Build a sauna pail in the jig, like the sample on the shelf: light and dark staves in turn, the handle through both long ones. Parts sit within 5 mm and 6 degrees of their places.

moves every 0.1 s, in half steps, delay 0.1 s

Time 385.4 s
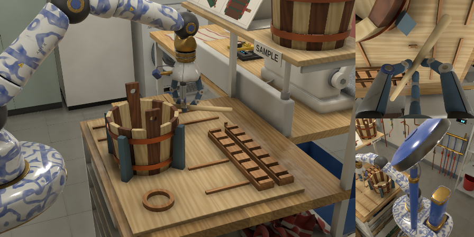C527 R498637547498600502534499594023t500485649i518512647m482512647e428551512

R436426461499586503500
R433430460498586504500
R434440457497582502500
R438450457495576503500
R451462466497562502500
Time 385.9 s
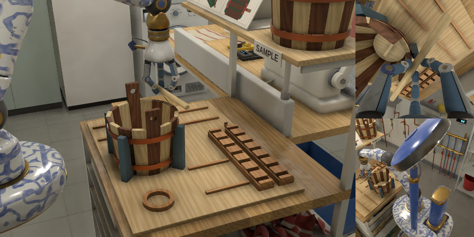C527 R481619536500600502591499541023t500485649i518512647m482512647e409535503

R465474476497548502500
R479494484497532502500
R492514493498516501500
R496528498498506501500
R499536498
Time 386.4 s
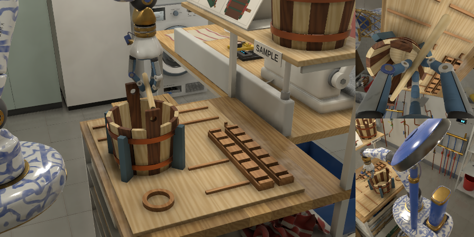C527 R475620532500600501599500516023t500486649i518512647m482512647e404533500

R500532500
R500520500
R500510500
R500504500
hold
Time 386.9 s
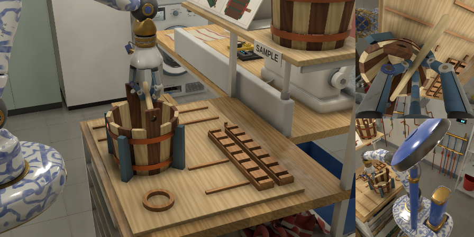C527 R475625532500600501599500516023t500486649i518512647m482512647e405534501

hold
hold
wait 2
R497494495502498499500
R493488492502494499500
R491486489500492500500
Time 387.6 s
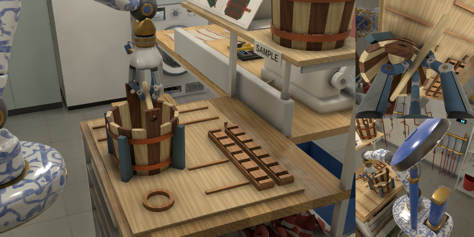C527 R475624531500600501598500518023t500486649i518512647m482512647e404533500

R491488489500494500500
R496494489
R500498488500498500500
R504498486
R504498486
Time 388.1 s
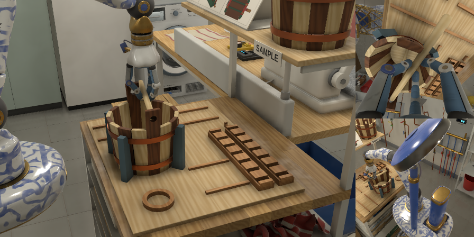C527 R474622528500600501598500521023t500486648i518512647m482512647e403532497

R503500485
R503500482
R505500476
R506500471
R508500466
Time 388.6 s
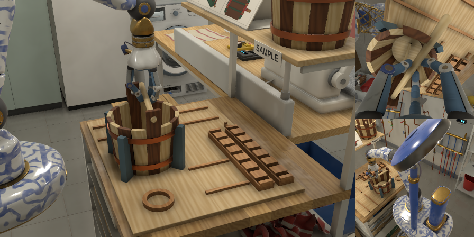C527 R475622522500600501598500521023t500486648i518512647m482512647e403531495

R509498463
R508498461
R508500461
R508500466
R506500471
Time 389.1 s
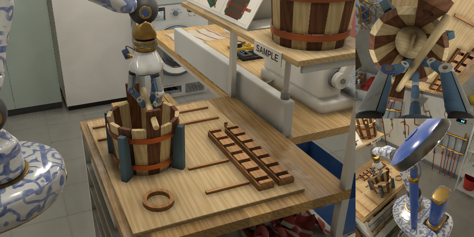C527 R477622512500600502598500521023t500486648i518512647m482512647e403531492

R503500485
R501500495
hold
hold
R497498499500494500500
R493500500500490500500
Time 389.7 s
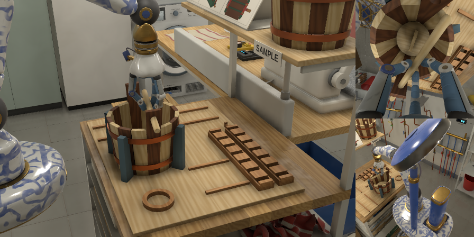C527 R478622510500600501598500522023t500486648i518512647m482512647e403530491

R490500499500486500500
R489500497500484500500
R492500498500486500500
R493498500500488500500
R493498504
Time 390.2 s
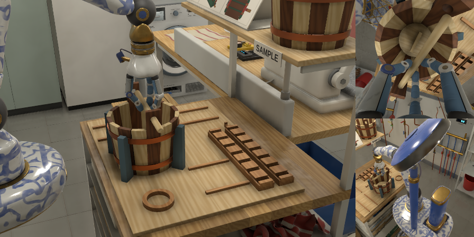C527 R475622509500600501594500534023t500486648i518512647m482512647e401530490

R495500507
R496500509
R495500512
R493500516
R492500518
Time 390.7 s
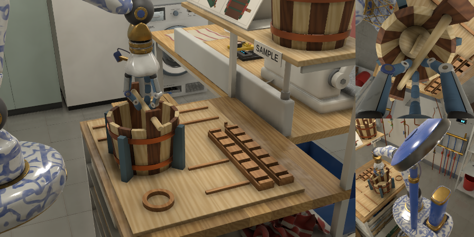C527 R474622512500600501593500536023t500486648i518512647m482512647e401530490

R493498520
R492498523
R491500521
R492500518
R495500512
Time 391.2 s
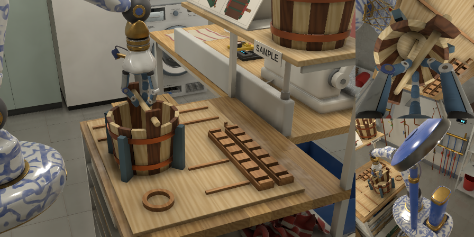C527 R471622518500600501593500536023t500486648i518512647m482512647e400530491

hold
hold
hold
Rt500504499i500499500m500499500
Rt500501500i499500500m501500500
Rt500499500i501500500m499500500
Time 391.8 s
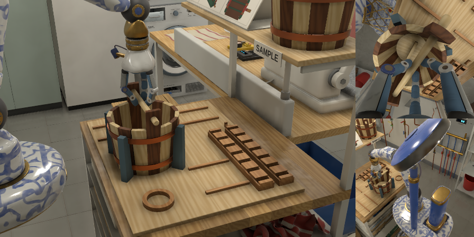C527 R471622519500600501593500536024t500485649i518513648m482513647e400530491

Rt500499499i502500500m498500500
Rt500498499i503500500m497501500
Rt500498500i504501500m496501500
Rt500488499i507503500m492503500
Rt500485498i511505499m488505500
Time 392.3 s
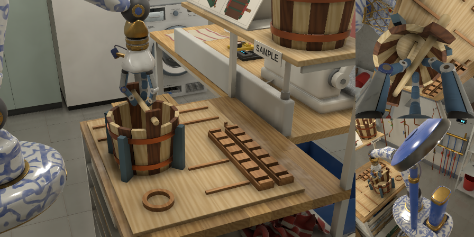C527 R471622519500600501593500536033t500480649i522514648m478515647e400530491

Rt500484498i513506499m486506500
Ri508504499m491504500
Ri503501500m496501500
Rt500499500i499499500m501499500
Rm503498500
R503498501
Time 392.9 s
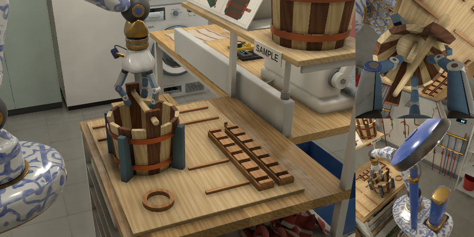C527 R471622519500600501593500536058t500464647i532519647m467519647e400530491

hold
hold
R500500500
R503500501e499502510
hold
hold
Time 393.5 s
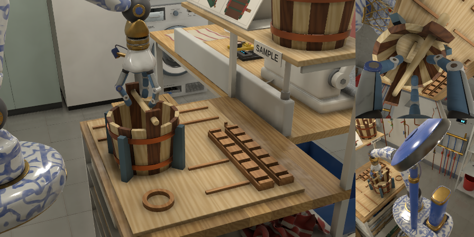C527 R472622519500600501593500536057t500464647i531519647m468518647e400530492

R500494500
R500482500
R500468500
R499458498
R497448499
